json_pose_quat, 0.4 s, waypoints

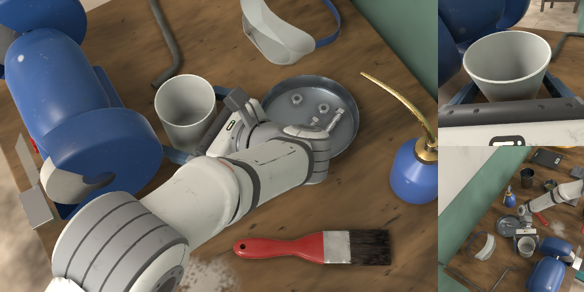R 563 427 40, -46 80 -38, 87 50 0, 110. Camera 447 -74 915, 14 44 -89, 88 -47 -9
{"arm": {"position": [0.563, 0.427, 0.040], "rotation": [0.482, -0.417, -0.718, -0.279], "gripper": 0.110}}

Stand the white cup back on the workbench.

{"arm": {"position": [0.599, 0.362, 0.089], "rotation": [0.482, -0.418, -0.718, -0.279]}}
